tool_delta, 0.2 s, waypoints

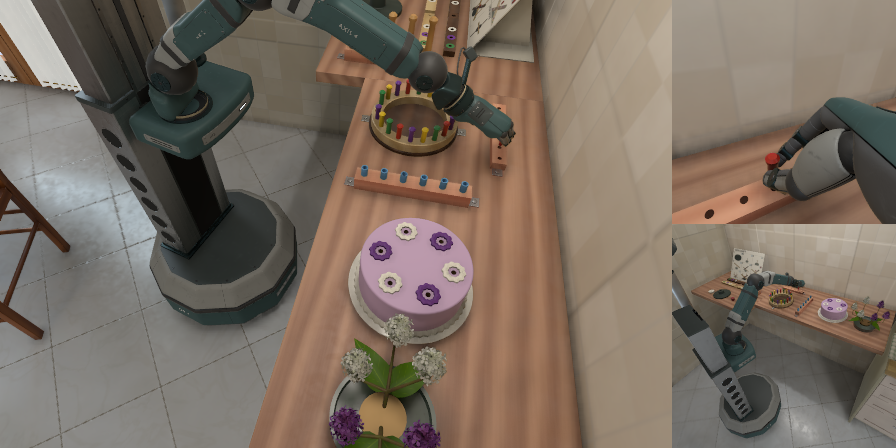R 364 609 695, 56 76 34, 56 -4 -83, 0, tips 15 35 125, 16 58 126, 7 43 67. Base. Camera 1537, 0 80 60, 100 0 0

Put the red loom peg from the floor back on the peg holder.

R498501502499501498499t500505499i500495498m500500500
